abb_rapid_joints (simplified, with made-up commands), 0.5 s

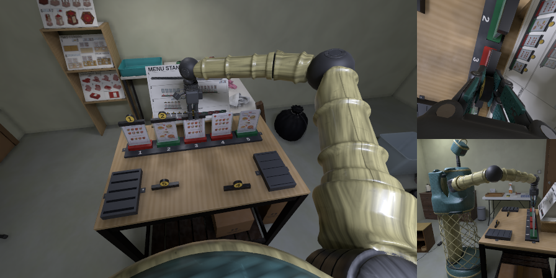R joints 105 39 70 91 101 80 -31, 823 -184 161, 1 0 -100, 99 -17 1, 15. Torso joints 691. Base. Head -19 44. Camera 125 -27 678, 68 -23 -69, -32 -95 0
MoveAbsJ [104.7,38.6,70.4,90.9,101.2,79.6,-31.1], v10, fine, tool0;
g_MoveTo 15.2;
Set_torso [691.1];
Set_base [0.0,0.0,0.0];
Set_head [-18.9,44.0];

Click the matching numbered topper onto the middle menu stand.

MoveAbsJ [104.5,38.8,71.1,90.7,101.4,80.4,-31.3], v10, fine, tool0;
g_MoveTo 35.6;
Set_torso [689.3];
